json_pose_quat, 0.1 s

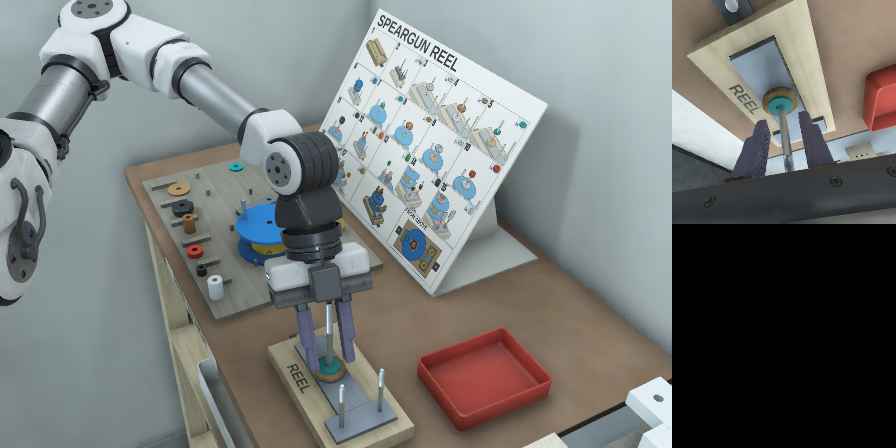R 532 -201 921, -14 -41 -90, 93 -37 2, 32. Base. Camera 191 -638 1503, 51 64 -58, 78 -62 0
{"arm": {"position": [0.532, -0.201, 0.921], "rotation": [0.131, 0.808, 0.546, -0.178], "gripper": 0.032}, "base": [0.000, 0.000, 0.000]}

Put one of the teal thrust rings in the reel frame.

{"arm": {"position": [0.533, -0.201, 0.969], "rotation": [0.131, 0.809, 0.546, -0.176]}}
